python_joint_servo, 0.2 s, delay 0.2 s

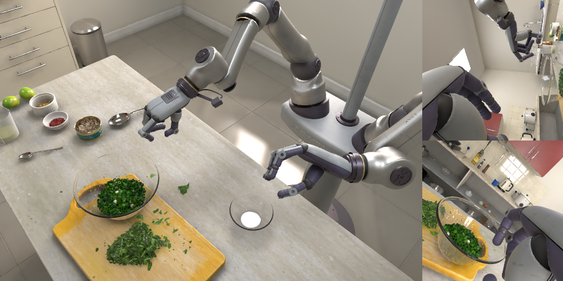R joints -13 35 86 -86 29 76, 725 -186 161, 32 -10 -94, 94 -6 33, 18, tips 17 23 116, 26 80 115, 5 36 98, -11 30 87. L joints -1 20 115 -57 -47 -26, 640 162 234, 91 -19 -38, -6 84 -55, 32, tips 16 -27 137, 25 -76 138, 5 -75 138, -14 -77 133. Camera 1040 409 831, -45 -53 -72, -76 65 0
right.servo_j([-0.235, 0.617, 1.499, -1.502, 0.505, 1.318])
right.gripper.move(0.018)
right.move_thumb(0.017, 0.023, 0.116)
right.move_index(0.026, 0.080, 0.115)
right.move_middle(0.005, 0.036, 0.098)
right.move_ring(-0.011, 0.030, 0.087)
left.servo_j([-0.011, 0.341, 2.002, -1.003, -0.812, -0.448])
left.gripper.move(0.032)
left.move_thumb(0.016, -0.027, 0.137)
left.move_index(0.025, -0.076, 0.138)
left.move_middle(0.005, -0.075, 0.138)
left.move_ring(-0.014, -0.077, 0.133)

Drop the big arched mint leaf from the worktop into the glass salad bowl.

right.servo_j([-0.364, 0.779, 1.345, -1.275, 0.913, 1.507])
right.gripper.move(0.021)
right.move_thumb(0.017, 0.022, 0.116)
right.move_index(0.025, 0.082, 0.114)
right.move_middle(0.005, 0.036, 0.099)
right.move_ring(-0.011, 0.030, 0.088)
left.servo_j([0.174, 0.159, 2.159, -1.153, -0.912, -0.372])
left.move_middle(0.005, -0.075, 0.137)
left.move_ring(-0.014, -0.078, 0.134)
